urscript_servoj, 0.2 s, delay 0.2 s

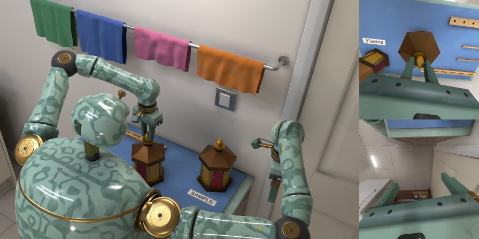R joints 128 76 -98 104 -132 140 -127, 410 -434 274, 0 -1 -100, 98 20 0, 110. L joints 138 20 -121 103 149 -83 83, 441 77 227, 0 0 -100, 13 99 0, 26. Torso joints 316. Base. Camera -446 -561 1119, 70 39 -60, 52 -86 4
servoj([2.2356, 1.3335, -1.7130, 1.8111, -2.3090, 2.4470, -2.2148]) # right
rq_move(0) # right
servoj([2.4073, 0.3416, -2.1108, 1.8059, 2.6002, -1.4406, 1.4539]) # left
rq_move(196) # left
set_torso([0.316])
set_base([0.000, 0.000, 0.0000])

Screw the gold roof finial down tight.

servoj([2.3875, 0.3546, -2.0864, 1.8086, 2.5869, -1.4632, 1.3808]) # left
rq_move(207) # left
set_base([0.000, 0.000, -0.0001])
